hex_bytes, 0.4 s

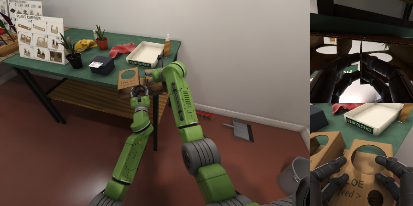R 0 454 661, -30 56 77, 93 0 37, 50, tips 18 -33 146, 18 33 146, -18 34 146, -18 -33 146. L -82 491 592, -12 0 99, -99 8 -12, 0, tips 19 4 145, 18 -7 146, -18 -7 145, -18 5 146. Base. Head -6 45. Camera 1403, 0 71 70, 100 0 0

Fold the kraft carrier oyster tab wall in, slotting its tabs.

8008008008008008009AE80080080080080080080080080080080080087C8117FF801809915FFF800800800800800800800800800800800800800800800800800
